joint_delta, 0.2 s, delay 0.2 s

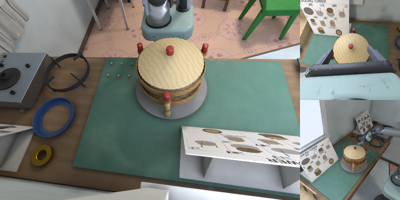R joints -1 -14 8 109 5 40 -4, 497 91 364, 68 14 -72, 20 -98 0, 110. Torso joints 485. Camera 954 124 668, -45 -15 -88, -11 99 -11

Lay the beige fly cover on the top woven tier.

done
